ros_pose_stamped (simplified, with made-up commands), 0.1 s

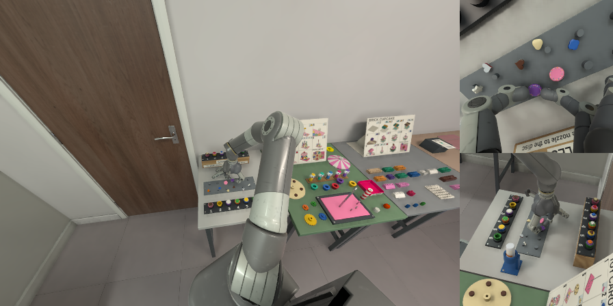R 551 -255 21, 0 -1 -100, 81 59 0, 18, tips 0 -24 158, 30 123 158, 0 17 160, -30 124 158. Camera 11 111 826, 64 -41 -66, -54 -84 0
pose: {position: {x: 0.5513, y: -0.2552, z: 0.0205}, orientation: {x: 0.454, y: 0.891, z: -0.002, w: 0.002}}
gripper: {position: 0.0183}
thumb: {thumb_x: 0.0000, thumb_y: -0.0243, thumb_z: 0.1577}
index: {index_x: 0.0303, index_y: 0.1234, index_z: 0.1579}
middle: {middle_x: 0.0000, middle_y: 0.0174, middle_z: 0.1599}
ring: {ring_x: -0.0303, ring_y: 0.1238, ring_z: 0.1578}

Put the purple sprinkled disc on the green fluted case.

pose: {position: {x: 0.5507, y: -0.2554, z: 0.0254}, orientation: {x: 0.454, y: 0.891, z: -0.002, w: 0.002}}
gripper: {position: 0.0146}
thumb: {thumb_x: 0.0000, thumb_y: -0.0230, thumb_z: 0.1570}
index: {index_x: 0.0303, index_y: 0.1172, index_z: 0.1630}
middle: {middle_x: 0.0000, middle_y: 0.0160, middle_z: 0.1591}
ring: {ring_x: -0.0303, ring_y: 0.1214, ring_z: 0.1603}
